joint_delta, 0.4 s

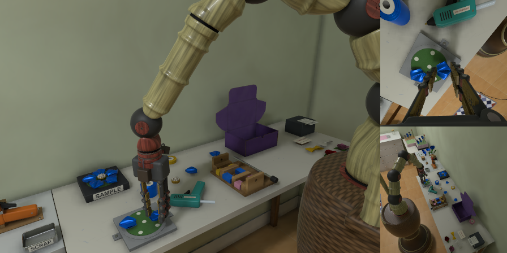R joints -48 29 33 85 0 34 -76, 423 437 66, -1 -1 -100, -83 -56 1, 38. Torso joints 251. Base. Camera -166 703 564, 78 -52 -35, -57 -82 -3

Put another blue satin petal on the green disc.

R500518506490500485499499 B500500500
